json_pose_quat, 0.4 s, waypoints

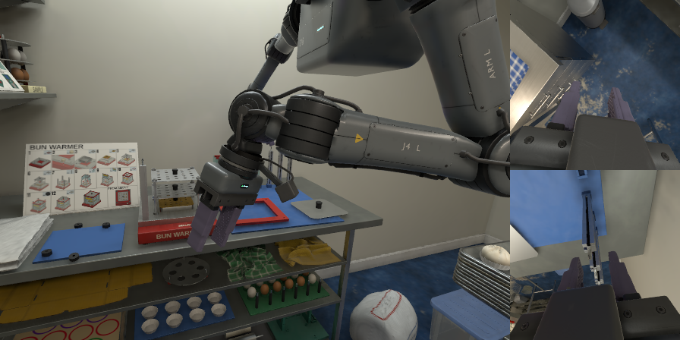R 16 -839 262, -33 -7 -94, 21 -98 0, 38. L 296 224 262, 34 0 -94, -67 -70 -25, 42. Base. Camera 278 633 482, -12 -96 -25, -99 11 5
{"right": {"position": [0.016, -0.839, 0.262], "rotation": [0.016, 0.979, 0.107, -0.171], "gripper": 0.038}, "left": {"position": [0.296, 0.224, 0.262], "rotation": [0.069, -0.907, 0.384, -0.160], "gripper": 0.042}, "base": [0.000, 0.000, 0.000]}

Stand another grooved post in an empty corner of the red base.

{"right": {"position": [0.010, -0.833, 0.244], "rotation": [0.018, 0.979, 0.111, -0.171]}, "left": {"position": [0.297, 0.224, 0.262]}}
